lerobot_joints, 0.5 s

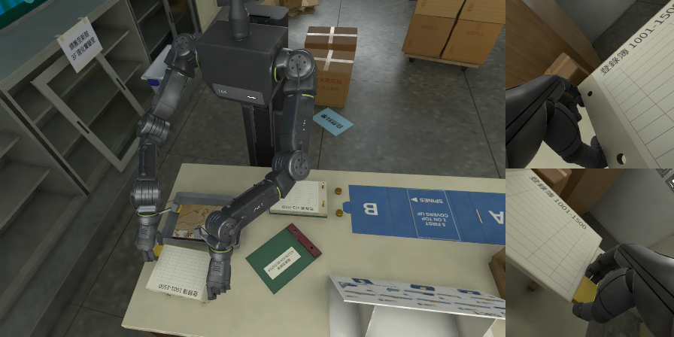R joints 56 10 -53 62 29 -64 30, 674 -48 868, -1 0 -100, 98 19 -1, 31, tips 11 17 104, 19 60 105, 5 60 105, -9 36 47, -18 35 43. L joints 49 13 -35 61 13 -69 37, 691 174 852, 0 0 -100, -98 -20 0, 29, tips 12 -11 91, 13 -67 91, 5 -36 62, -8 -34 56, -18 -33 50. Torso joints 730. Base. Camera 897 453 1720, -56 -32 -76, -40 91 -8
{"right_j1.pos": 56.1, "right_j2.pos": 10.0, "right_j3.pos": -52.6, "right_j4.pos": 61.7, "right_j5.pos": 29.0, "right_j6.pos": -63.9, "right_j7.pos": 29.5, "right_grip.pos": 38, "right_thumb_x.pos": 11.0, "right_thumb_y.pos": 16.5, "right_thumb_z.pos": 104.5, "right_index_x.pos": 18.8, "right_index_y.pos": 59.8, "right_index_z.pos": 105.4, "right_middle_x.pos": 4.6, "right_middle_y.pos": 59.9, "right_middle_z.pos": 105.1, "right_ring_x.pos": -8.8, "right_ring_y.pos": 35.8, "right_ring_z.pos": 46.9, "right_little_x.pos": -18.3, "right_little_y.pos": 35.0, "right_little_z.pos": 43.1, "left_j1.pos": 49.1, "left_j2.pos": 13.2, "left_j3.pos": -35.2, "left_j4.pos": 61.1, "left_j5.pos": 13.0, "left_j6.pos": -68.5, "left_j7.pos": 36.7, "left_grip.pos": 35, "left_thumb_x.pos": 12.3, "left_thumb_y.pos": -10.8, "left_thumb_z.pos": 90.7, "left_index_x.pos": 13.0, "left_index_y.pos": -67.4, "left_index_z.pos": 91.2, "left_middle_x.pos": 5.1, "left_middle_y.pos": -36.5, "left_middle_z.pos": 62.1, "left_ring_x.pos": -8.2, "left_ring_y.pos": -34.3, "left_ring_z.pos": 55.5, "left_little_x.pos": -18.1, "left_little_y.pos": -32.7, "left_little_z.pos": 50.2, "t1.pos": 729.9, "forward.pos": 0.0, "left.pos": 0.0, "turn_left.pos": 0.0}

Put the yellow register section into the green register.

{"right_j1.pos": 56.8, "right_j2.pos": 10.0, "right_j3.pos": -52.5, "right_j4.pos": 62.5, "right_j5.pos": 29.5, "right_j6.pos": -65.0, "right_j7.pos": 29.6, "right_grip.pos": 20, "right_thumb_x.pos": 18.3, "right_thumb_y.pos": 38.4, "right_thumb_z.pos": 98.6, "right_index_x.pos": 19.0, "right_index_y.pos": 50.7, "right_index_z.pos": 103.1, "right_middle_x.pos": 4.2, "right_middle_y.pos": 51.8, "right_middle_z.pos": 102.1, "right_ring_x.pos": -9.0, "right_ring_y.pos": 36.0, "right_ring_z.pos": 46.5, "right_little_x.pos": -17.7, "right_little_y.pos": 34.2, "right_little_z.pos": 43.8, "left_j1.pos": 49.7, "left_j2.pos": 13.1, "left_j3.pos": -35.3, "left_j4.pos": 62.1, "left_j5.pos": 13.1, "left_j6.pos": -69.9, "left_j7.pos": 36.9, "left_grip.pos": 35, "left_thumb_x.pos": 18.3, "left_thumb_y.pos": -9.8, "left_thumb_z.pos": 89.7, "left_index_x.pos": 12.8, "left_index_y.pos": -66.0, "left_index_z.pos": 90.6, "left_middle_x.pos": 5.1, "left_middle_y.pos": -36.5, "left_middle_z.pos": 62.2, "left_ring_x.pos": -8.2, "left_ring_y.pos": -34.4, "left_ring_z.pos": 55.5, "left_little_x.pos": -18.0, "left_little_y.pos": -32.7, "left_little_z.pos": 50.2, "t1.pos": 779.0, "forward.pos": -0.1, "left.pos": 0.1, "turn_left.pos": 0.0}
